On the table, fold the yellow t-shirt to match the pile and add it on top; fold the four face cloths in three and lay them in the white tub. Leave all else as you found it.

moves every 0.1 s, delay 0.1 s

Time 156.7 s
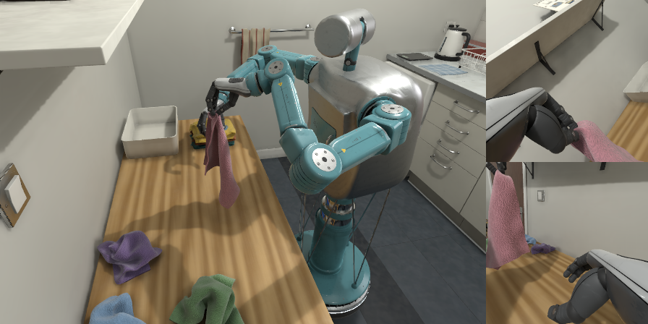C534 R470647523516581443412486455056t515511624i521583625m504582626e530597615 L478593458450587506586550489000t515468623i521454624m504457623e540598389

hold
hold
hold
hold
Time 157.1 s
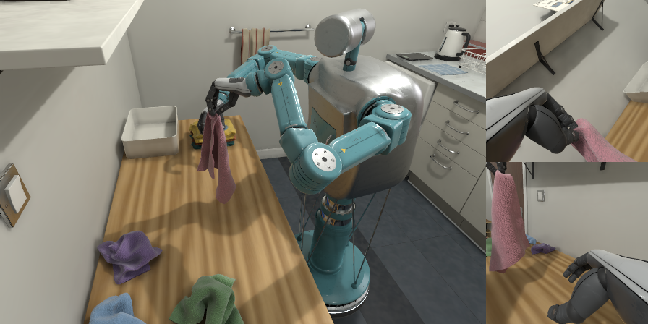C534 R470647523516581443412486455056t515511624i521583625m504582626e530597615 L478593458450587506586550489000t515468623i521454624m504457623e540598389

hold
hold
hold
hold
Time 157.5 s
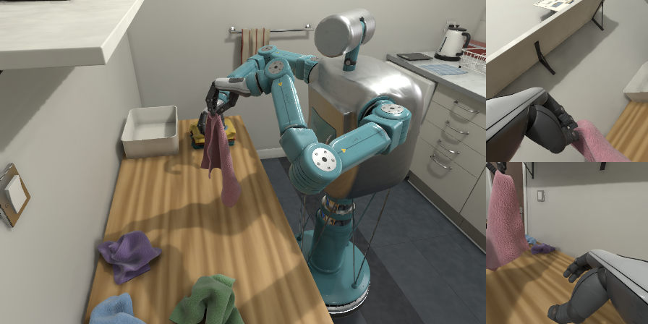C534 R470647523516581443412486455056t515511624i521583625m504582626e530597615 L478593458450587506586550489000t515468623i521454624m504457623e540598389

hold
hold
hold
hold
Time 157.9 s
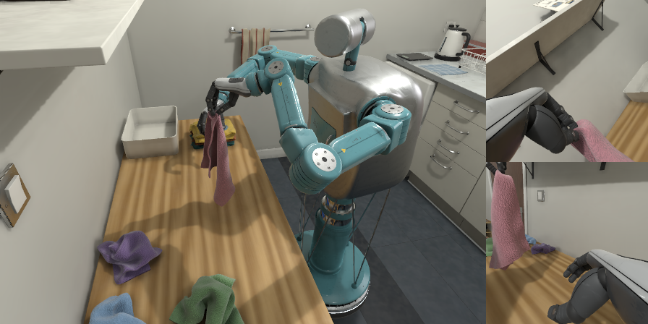C534 R470647523516581443412486455056t515511624i521583625m504582626e530597615 L478593458450587506586550489000t515468623i521454624m504457623e540598389

hold
hold
hold
hold
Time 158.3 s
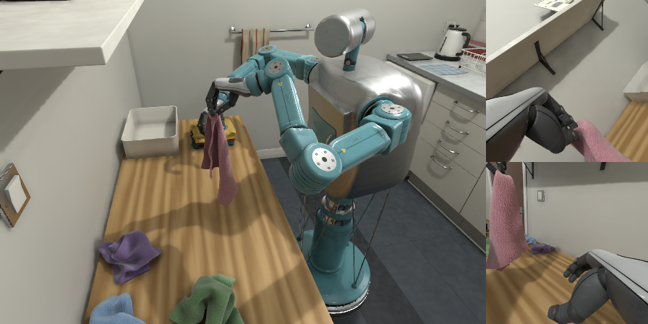C534 R470647523516581443412486455056t515511624i521583625m504582626e530597615 L478593458450587506586550489000t515468623i521454624m504457623e540598389

hold
hold
hold
hold
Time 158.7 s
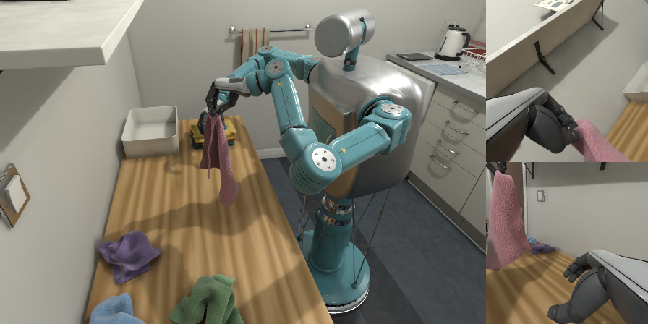C534 R470647523516581443412486455056t515511624i521583625m504582626e530597615 L478593458450587506586550489000t515468623i521454624m504457623e540598389

hold
hold
hold
hold
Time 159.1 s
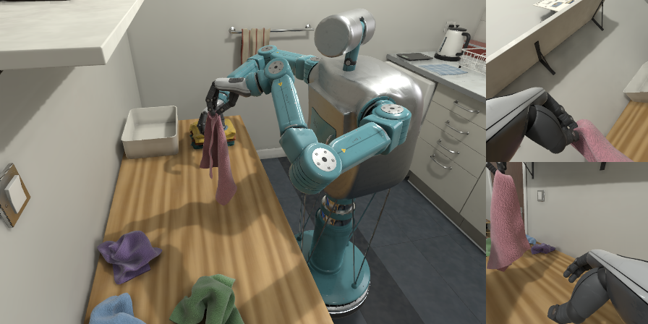C534 R470647523516581443412486455056t515511624i521583625m504582626e530597615 L478593458450587506586550489000t515468623i521454624m504457623e540598389

hold
hold
hold
hold
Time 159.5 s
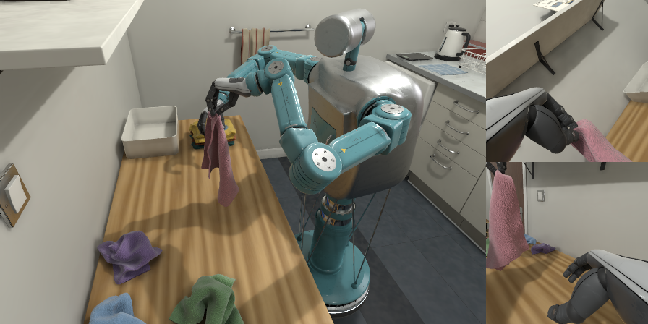C534 R470647523516581443412486455056t515511624i521583625m504582626e530597615 L478593458450587506586550489000t515468623i521454624m504457623e540598389

hold
hold
hold
hold
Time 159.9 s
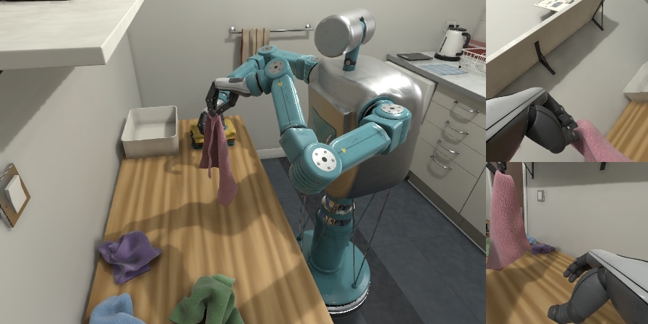C534 R470647523516581443412486455056t515511624i521583625m504582626e530597615 L478593458450587506586550489000t515468623i521454624m504457623e540598389

hold
hold
hold
hold
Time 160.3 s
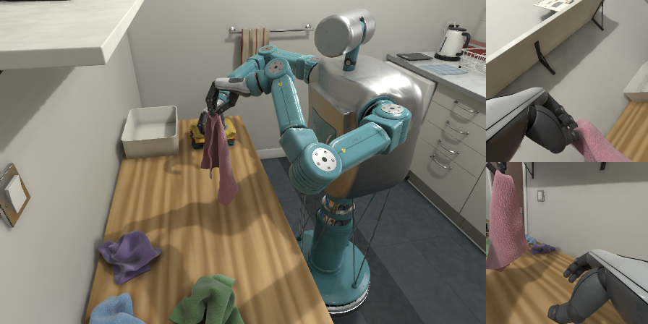C534 R470647523516581443412486455056t515511624i521583625m504582626e530597615 L478593458450587506586550489000t515468623i521454624m504457623e540598389

hold
hold
hold
hold
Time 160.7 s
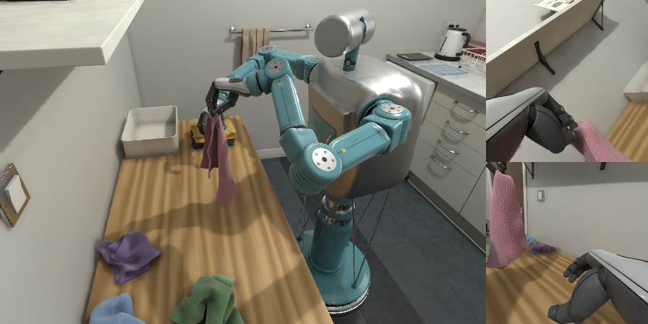C534 R470647523516581443412486455056t515511624i521583625m504582626e530597615 L478593458450587506586550489000t515468623i521454624m504457623e540598389

hold
hold
hold
hold
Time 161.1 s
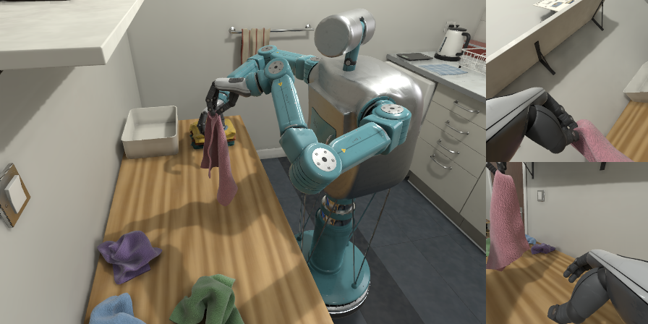C534 R470647523516581443412486455056t515511624i521583625m504582626e530597615 L478593458450587506586550489000t515468623i521454624m504457623e540598389

hold
hold
hold
hold
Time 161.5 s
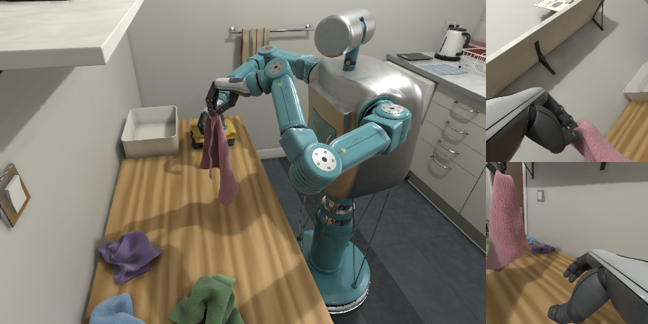C534 R470647523516581443412486455056t515511624i521583625m504582626e530597615 L478593458450587506586550489000t515468623i521454624m504457623e540598389

hold
hold
hold
hold
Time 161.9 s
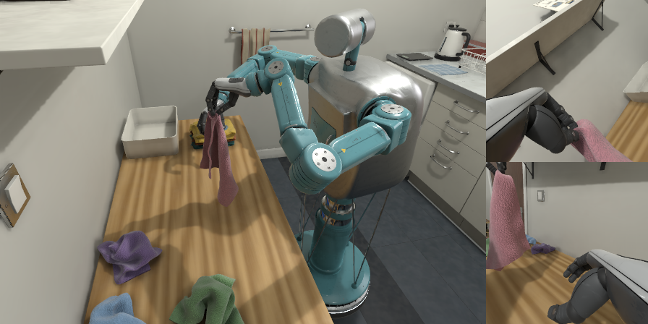C534 R470647523516581443412486455056t515511624i521583625m504582626e530597615 L478593458450587506586550489000t515468623i521454624m504457623e540598389

hold
hold
hold
hold
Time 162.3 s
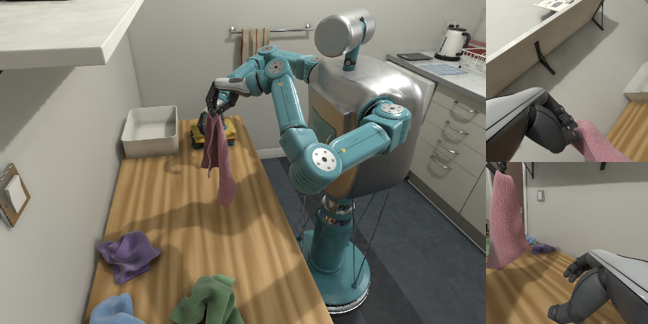C534 R470647523516581443412486455056t515511624i521583625m504582626e530597615 L478593458450587506586550489000t515468623i521454624m504457623e540598389

hold
hold
hold
hold
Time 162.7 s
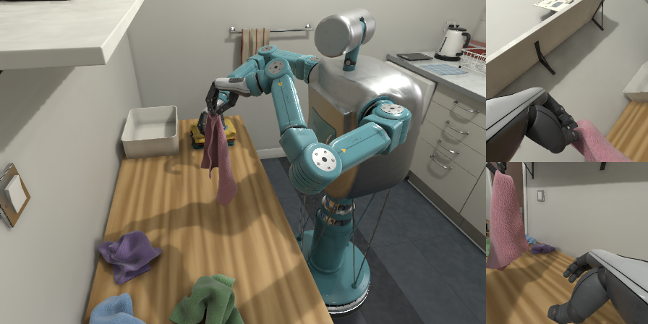C534 R470647523516581443412486455056t515511624i521583625m504582626e530597615 L478593458450587506586550489000t515468623i521454624m504457623e540598389

hold
hold
hold
hold
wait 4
